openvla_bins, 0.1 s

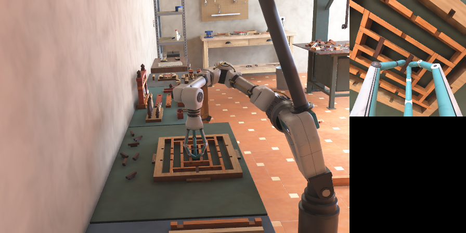R 97 185 1697, 6 94 33, 0 33 -94, 6, tips 0 -13 199, 4 6 197, -4 6 197. Base. Camera 710, -6 -95 -29

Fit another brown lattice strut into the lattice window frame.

128 128 128 128 128 128 27 128 128 128 128 128 128 128 128 128 128 128 128
